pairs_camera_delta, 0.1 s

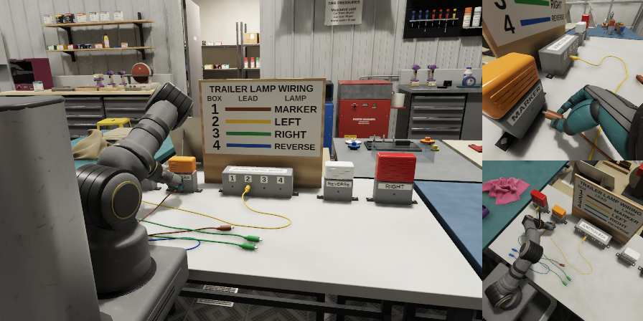R -222 97 1181, -2 53 85, 96 23 -12, 4, tips 13 29 105, 13 52 106, 5 37 53. Base. Camera 463, -3 -96 -29

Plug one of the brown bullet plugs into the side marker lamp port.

position x=+1 y=+0 z=+1 grip=-4 thumb thumb_x=+0 thumb_y=+5 thumb_z=-1 index index_x=+0 index_y=-5 index_z=-1 middle middle_x=+0 middle_y=+0 middle_z=+1 | base forward=+0 left=+0 turn_left=+0.0
